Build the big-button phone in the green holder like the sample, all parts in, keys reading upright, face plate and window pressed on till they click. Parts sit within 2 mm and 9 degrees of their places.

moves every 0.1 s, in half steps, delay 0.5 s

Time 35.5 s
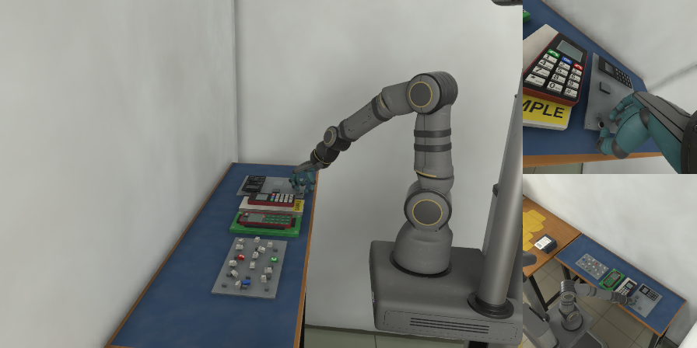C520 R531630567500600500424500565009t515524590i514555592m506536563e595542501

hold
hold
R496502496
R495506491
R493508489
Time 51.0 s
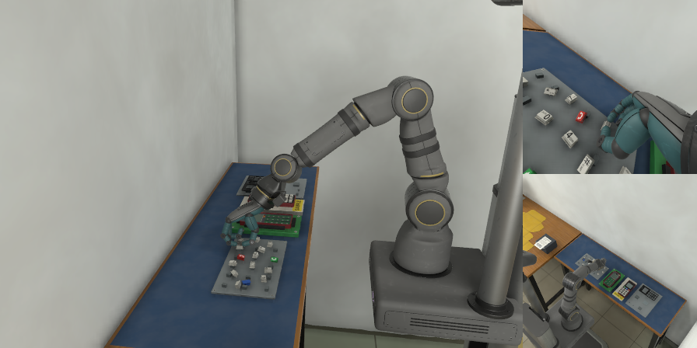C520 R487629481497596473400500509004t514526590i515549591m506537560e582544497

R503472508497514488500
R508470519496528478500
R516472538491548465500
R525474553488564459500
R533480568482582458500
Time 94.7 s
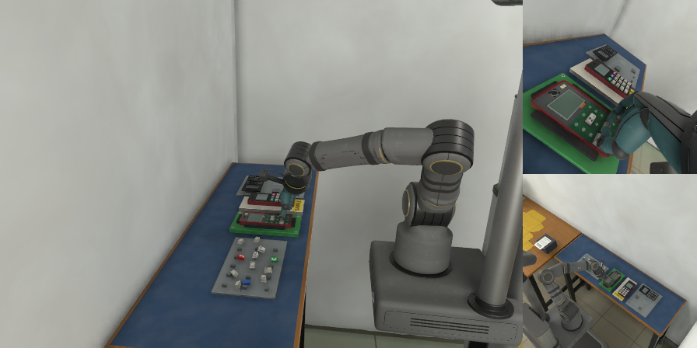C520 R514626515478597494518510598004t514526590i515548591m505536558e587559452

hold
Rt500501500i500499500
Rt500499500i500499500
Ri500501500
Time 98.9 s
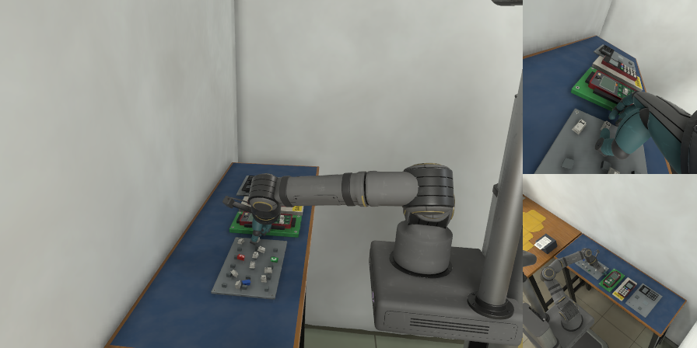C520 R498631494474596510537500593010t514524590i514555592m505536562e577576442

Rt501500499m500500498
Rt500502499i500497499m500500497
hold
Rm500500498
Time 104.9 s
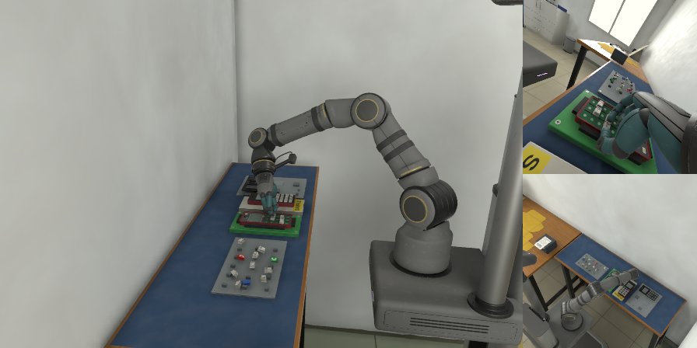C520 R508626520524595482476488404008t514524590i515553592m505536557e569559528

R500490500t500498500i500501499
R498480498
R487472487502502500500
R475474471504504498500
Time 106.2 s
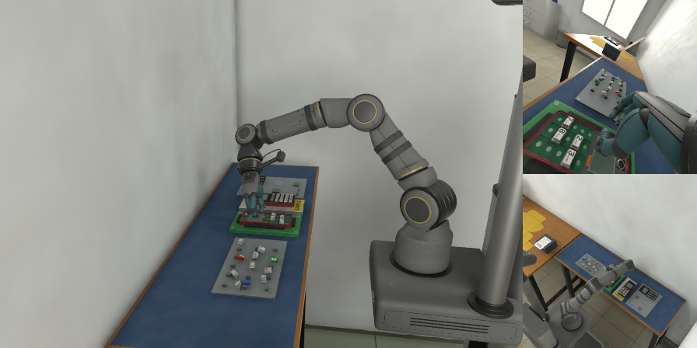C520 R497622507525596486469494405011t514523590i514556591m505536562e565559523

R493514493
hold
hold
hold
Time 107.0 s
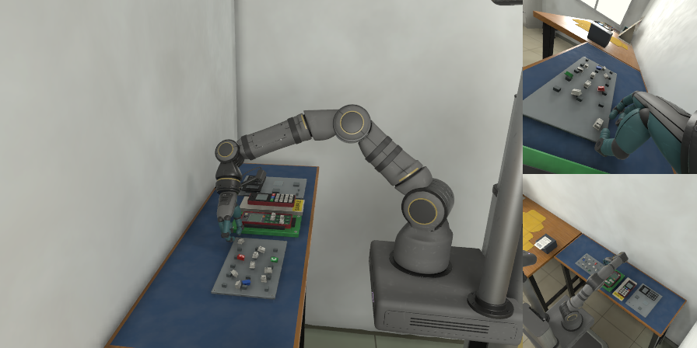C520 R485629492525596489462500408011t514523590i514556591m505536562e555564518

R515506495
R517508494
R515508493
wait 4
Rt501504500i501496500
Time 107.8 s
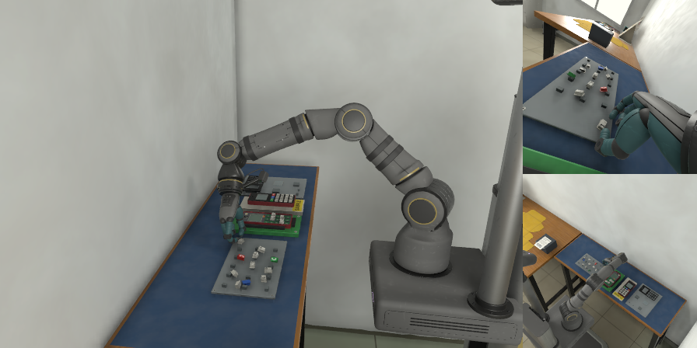C520 R487630491525596489462500408011t514523590i514556591m505536562e557563518

hold
Ri500496500
Rt500503500i500496500
Ri500496500
Ri501496500
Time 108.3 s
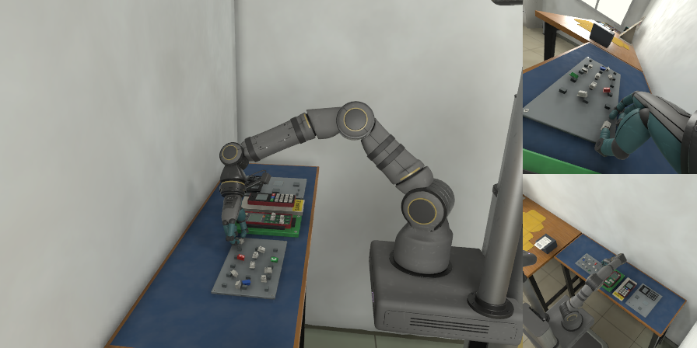C520 R488631491525596489462500408011t514523590i514556591m505536562e557562518

Rt500500501i500498500
Rt500500499i500499499
Rm500500498
Rt500502499i500497499
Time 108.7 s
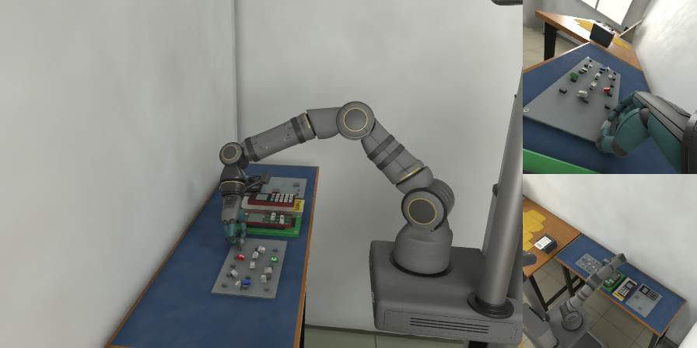C520 R488631491525596489462500408005t515527590i515552591m505536562e557562518

Rm500500497
hold
Rm500500498
hold
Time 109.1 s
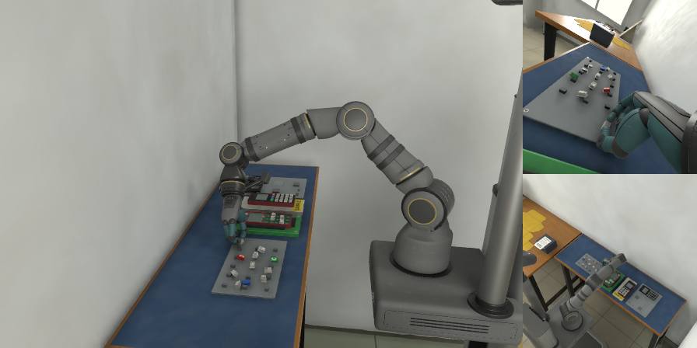C520 R488631491525596489462500408003t515527590i515549591m506536562e557562518

R502494502502502498500i500498499
R505484507504510496500
R509476509513524493500
R509474511521544488500
R511474513528564481500
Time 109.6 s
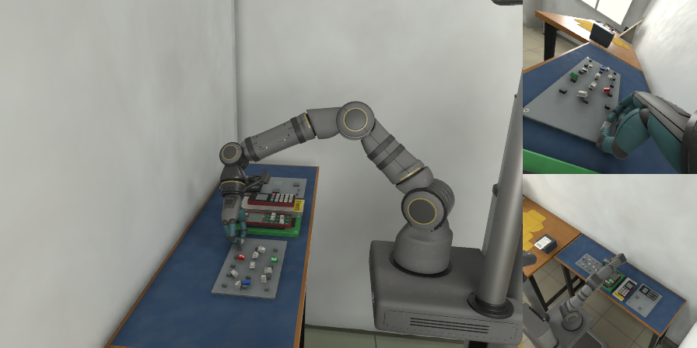C520 R488631491525596489462500408003t515526590i515549592m506536559e557562518

R513474515531582473500
R514476521529594467500
R518478526524600464500
R521482532515606467500
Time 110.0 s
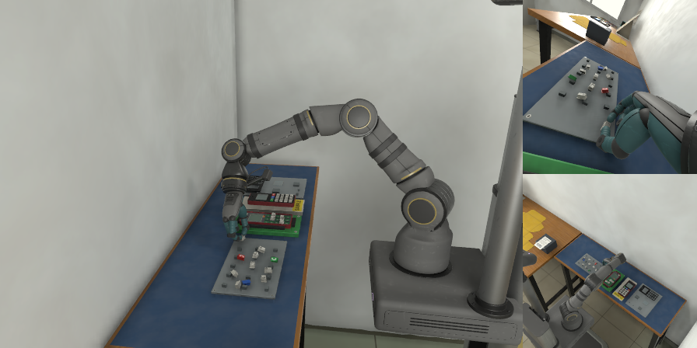C520 R489628492527596491455504411004t515526591i515549592m506536558e559560517

R525486535509610473500
R528490537504614480500
R530494537501616490500
R532496537502616502500
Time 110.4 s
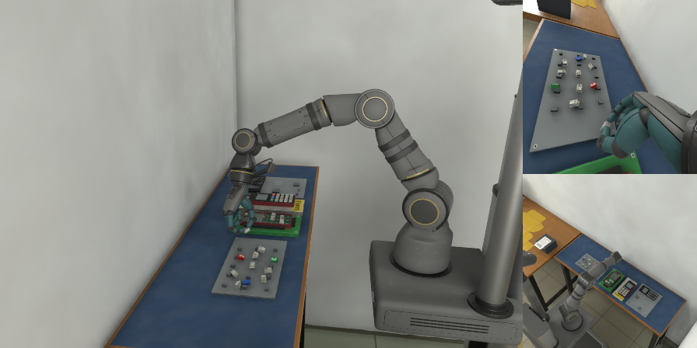C520 R491624494538592492422527443003t515526591i515549592m506536558e566553510

R535498536507618513500
R537498534514616519500
R535498528522612522500
R534498523530606523500
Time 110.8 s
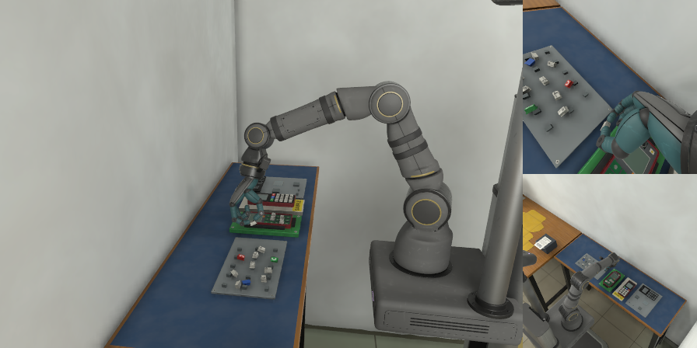C520 R495622499542587474409542493004t515526591i515549592m506536558e573548504

R530500519538602520500
R526500517543598516500
R521500516547594513500
R515502514549588509500
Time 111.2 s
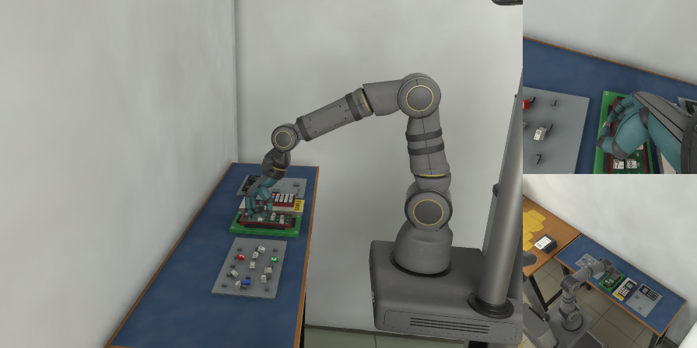C520 R500622505508590457428535560003t515526591i515549592m506536558e587543498

R509506511544574504500
R504510504536556502500
R502510502522532500500
hold
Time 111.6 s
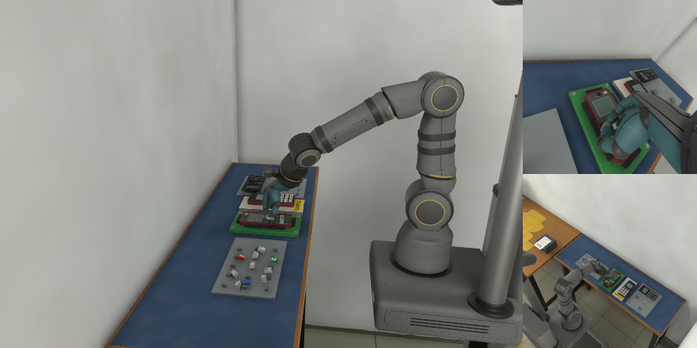C520 R504622508481595476467517593003t515526591i515549592m506536558e596541494

hold
hold
R500500502
hold
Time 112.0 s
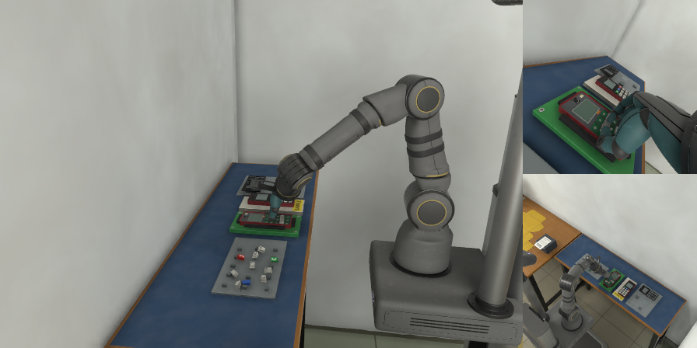C520 R506623511474596511511492599003t515526591i515549592m506536558e586543494

hold
R500500502500502500500
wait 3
R502506500500496502500
R504512500499494506500
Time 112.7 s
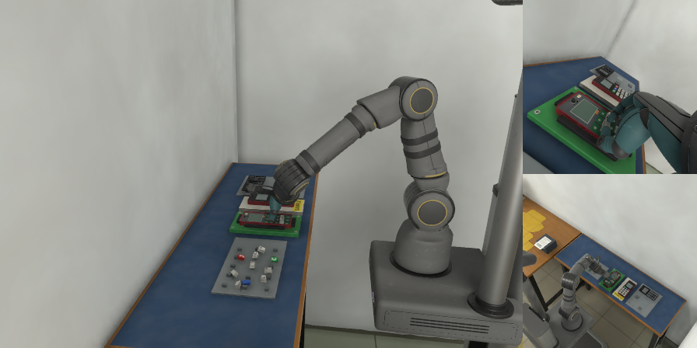C520 R507624511475595517517487598003t515526591i515549592m506536558e582544494

R504514500t501503498m500501499
R500512502
R496506500
R494504497
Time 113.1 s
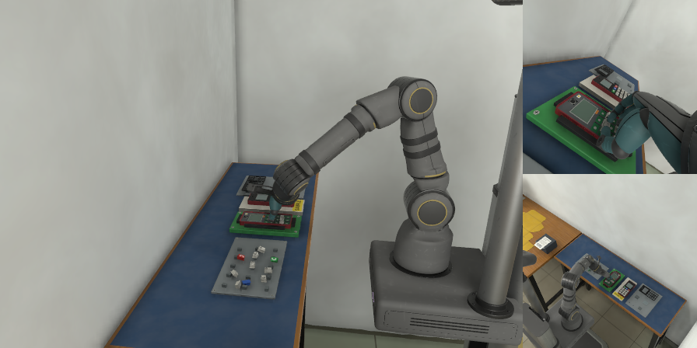C520 R507624512475595517517487598003t515526591i515549592m506536558e582544495

R494502497
hold
hold
hold
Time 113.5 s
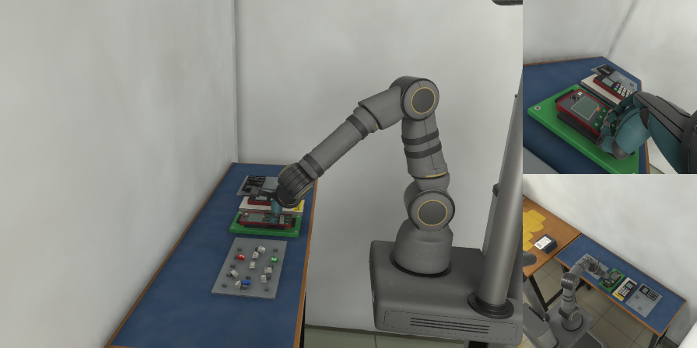C520 R507626511472595516515488598004t515527590i515549592m506537557e583544494

Rt500502500i500498499
Rt500501500i500499500
Rt500499500i500501500
Rt500498500i500502500
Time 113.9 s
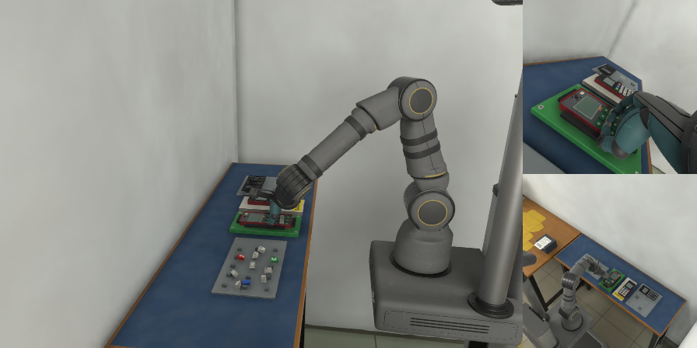C520 R506626511472595516515488598004t515527590i515549592m506537557e582544494

Rt500497500i500503500
Ri500505500m500500502
hold
hold
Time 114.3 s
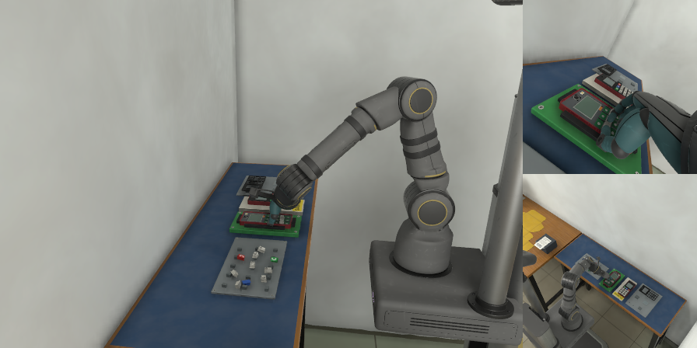C520 R506626511472595516515488598004t515527590i515549592m506537557e582544494

Rm500500501
Ri499500500
hold
hold
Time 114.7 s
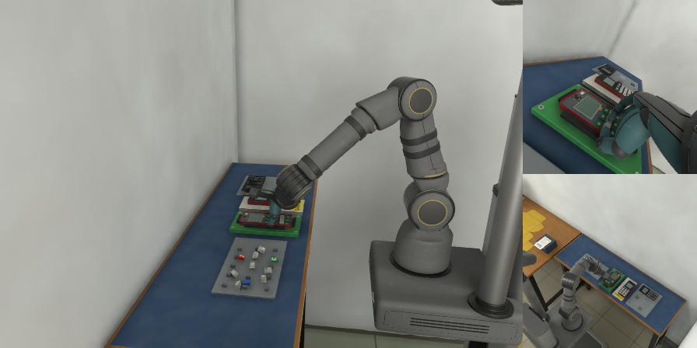C520 R506626511472595516515488598008t515524590i515553592m506537558e582544494

hold
R497486490t500499500i500502500
R495472473498500500500
R490466443496498500500m500500501
R486472416492496499500t499499501m500499502
R481484388490494499500
R477492369490494499500m500500502
R476500357490494499500i500499500
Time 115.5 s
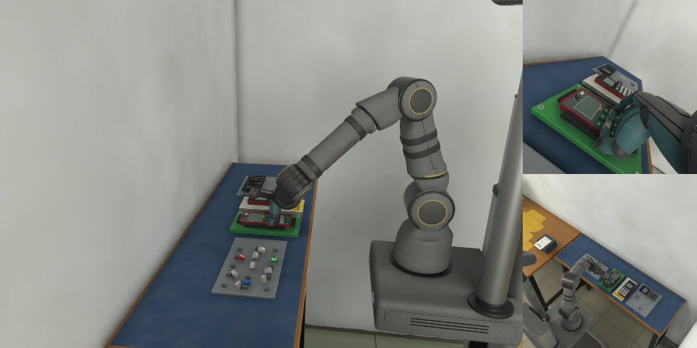C520 R506626511472595516515488598009t515524590i514555592m506537559e582544494

R476508357490494499500
R479516369490494499500e434534475
R481524388490494499500
R486530418492496499500
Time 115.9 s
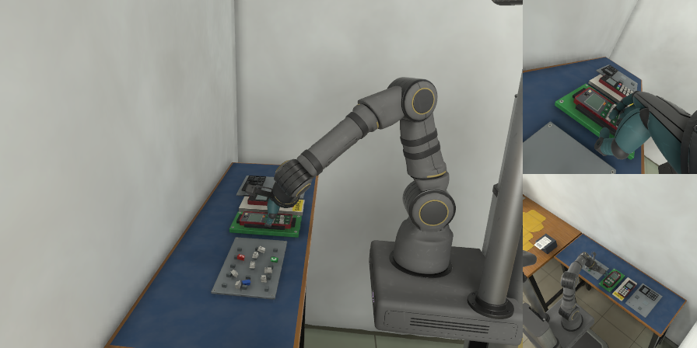C520 R504621498472595513514491599011t515523591i514556592m506536561e581544493

R491530445494496499500
R495522473
hold
hold
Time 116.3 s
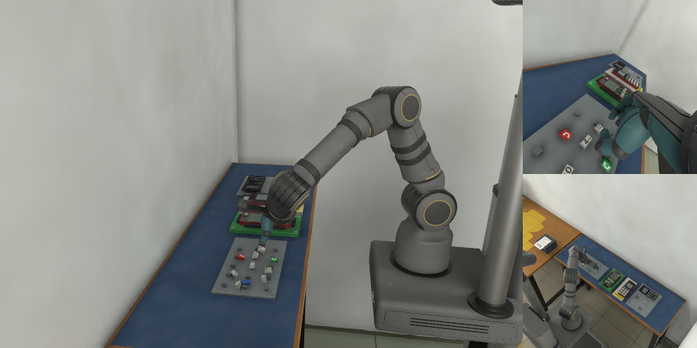C520 R501622477472596508511495599011t514522591i514556592m506537562e571548488

R500500502
hold
hold
hold
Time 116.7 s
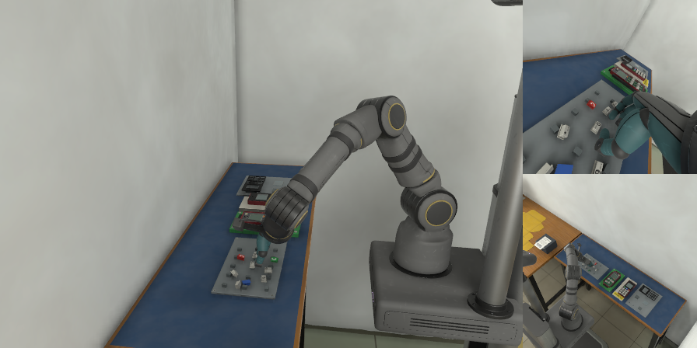C520 R498627462473596503508499600011t514522591i515556592m506537562e564553485

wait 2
R494502501
R488506503
R484508502
R484508502
hold
R494502501
hold
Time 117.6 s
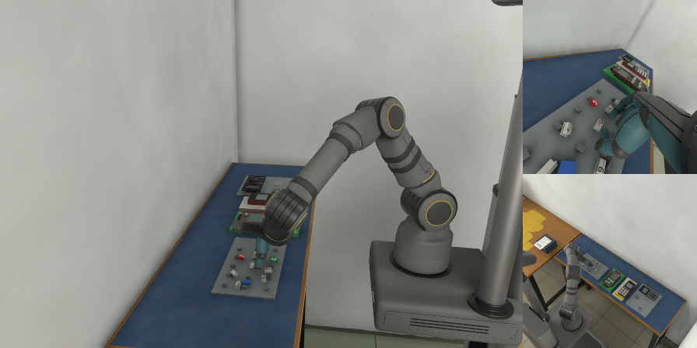C520 R498628462473596503508500600011t514522591i515556592m506537562e563553485

hold
hold
Rt500503500i500497500
Rt500505500i500495500
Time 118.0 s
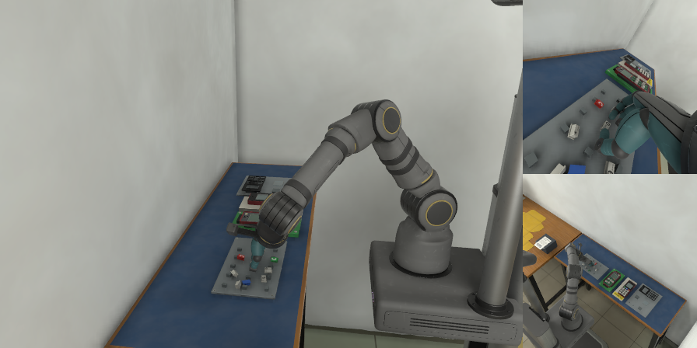C520 R496629462473596503508500600011t514522591i515556592m506537562e561555485

hold
Ri500495500
Ri500495500
Rt500502500i500495500
Rt500499499i500499499
Rt500500498i500499498m500500498
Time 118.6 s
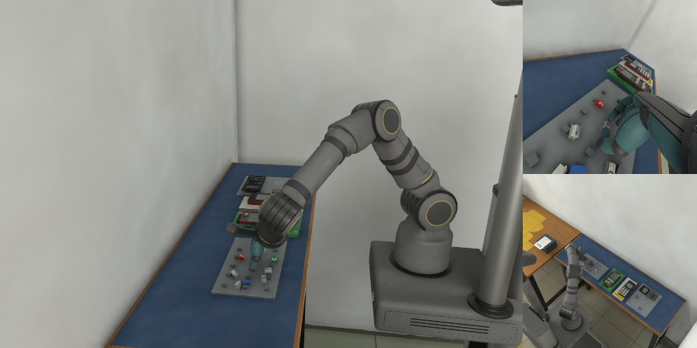C520 R495629462473596503508500600007t514525591i515552592m506537562e561555485

Rt501502498i501497498m500500497
Rt501503499
Rm500500497
hold
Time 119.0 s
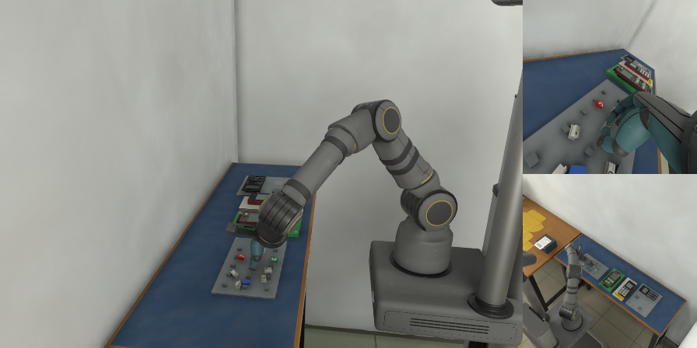C520 R495629462473596503508500600004t514527591i515549593m506537562e561555485

hold
R503488508496492500500
R506478517492482501500
R511470531484458500500
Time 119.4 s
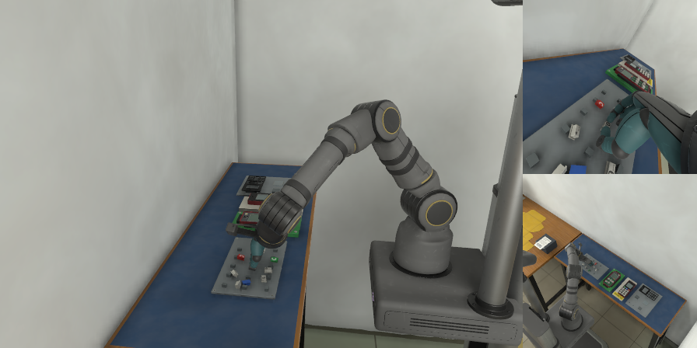C520 R495629462473596503508500600004t515526590i516548592m506537559e561555485

R514470542476436498500
R519474554471416493500
R520476560467404489500
R520480562469402487500
R516482560473402487500
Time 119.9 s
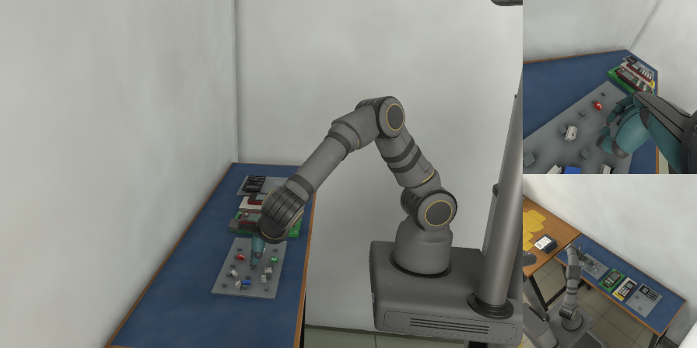C520 R496627463472596498502502600004t515526591i516548592m506537558e563553486

R514486560479402488500
R514490562483398488500
R514492562487394487500
R518496562491388489500
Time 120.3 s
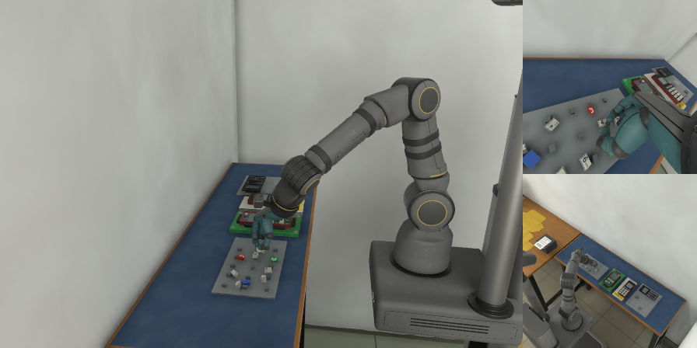C520 R500623471485595471457520588004t515526591i516548592m506537558e583544493

R520498562493384491500
R524500565496382498500
R526500565498382504500
R528500565495384512500
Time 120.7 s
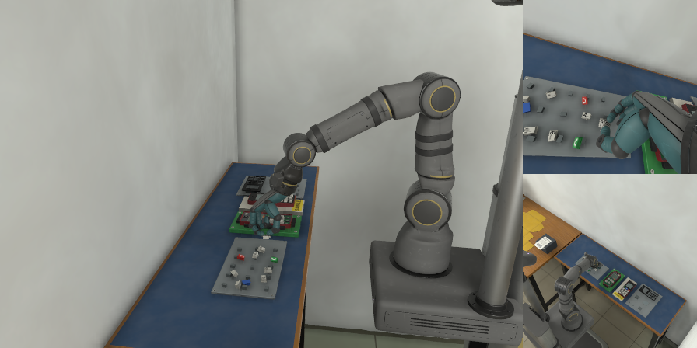C520 R503621481512590459419533549004t515526591i516548592m506537558e593542493

R530500565490386515500
R532502565486388519500
R530504563482390520500
R530506561478396518500
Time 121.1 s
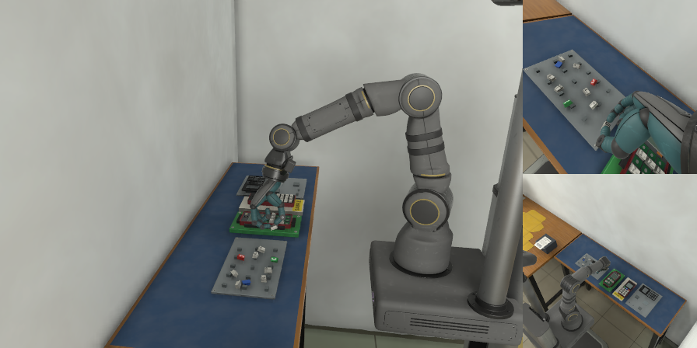C520 R508620491539588474408538489004t515526591i516548592m506537558e587543498

R525510555477406514500
R520514544479426510500
R513518529483446506500
R508514517490470503500
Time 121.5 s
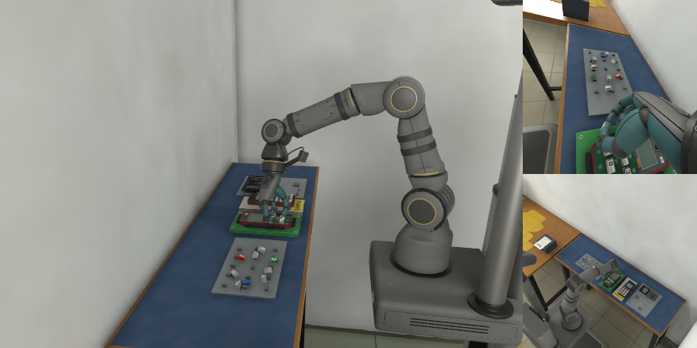C520 R513621503541591497432528432004t515526591i516548592m506537558e581545504

hold
hold
hold
hold
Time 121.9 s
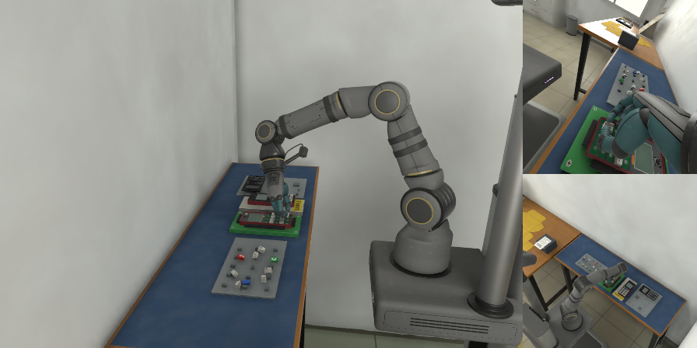C520 R516622511533594504470514406004t515526591i516548592m506537558e575548511

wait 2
R496506502501502488500
R494512501502504480500
R494514501502504480500
R498512500
R502506496
